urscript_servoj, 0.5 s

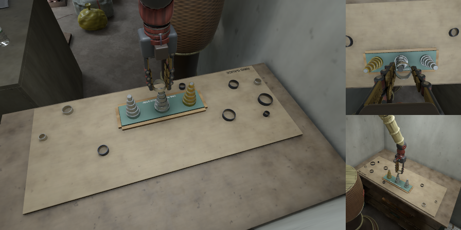R joints -22 19 40 92 0 28 -25, 526 196 174, 1 0 -100, 73 -68 1, 42. Torso joints 415. Camera 887 446 635, -50 -27 -83, -51 86 3
servoj([-0.3766, 0.3381, 0.6979, 1.5992, -0.0039, 0.4893, -0.4400])
rq_move(174)
set_torso([0.415])

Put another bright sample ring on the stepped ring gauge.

servoj([-0.3830, 0.4051, 0.7406, 1.5795, 0.0014, 0.4072, -0.4386])
rq_move(191)
